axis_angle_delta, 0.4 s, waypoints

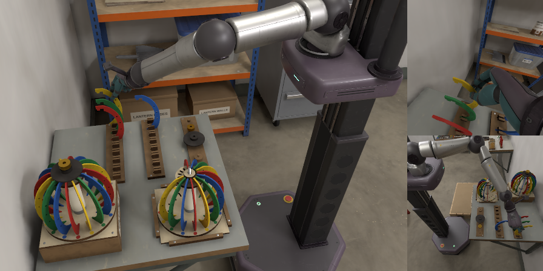R 688 -242 157, 50 -7 -86, -4 -100 6, 0, tips 15 41 124, 23 55 125, 6 55 125, -10 38 59, -21 40 54. Base. Camera 593 923 991, -15 -72 -67, -98 19 1

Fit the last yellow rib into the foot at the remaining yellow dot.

position: -4.0 1.4 15.7; rotation: -0.02 0.01 1.00 7.8; thumb: 0.2 1.4 -0.5; index: -0.1 -0.6 -0.2; middle: 0.0 -0.7 -0.3; ring: 0.0 0.0 -0.1; little: 0.0 0.0 0.1
